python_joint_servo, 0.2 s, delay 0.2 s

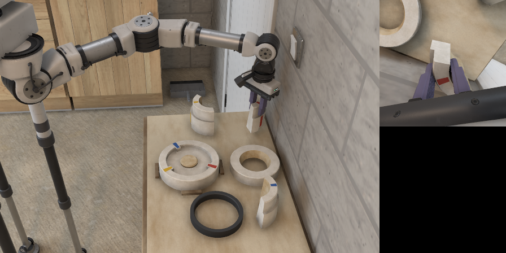R joints -55 97 98 55 82 90 121, 821 322 141, -5 3 -100, -87 50 6, 25. Torso joints 657. Base. Camera 955 -824 971, -23 75 -62, 96 30 0
arm.servo_j([-0.969, 1.687, 1.706, 0.967, 1.430, 1.573, 2.104])
arm.gripper.move(0.025)
torso.move(0.657)
base.move(0.000, 0.000, 0.000)

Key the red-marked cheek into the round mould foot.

arm.servo_j([-0.999, 1.697, 1.704, 1.042, 1.430, 1.564, 2.042])
arm.gripper.move(0.000)
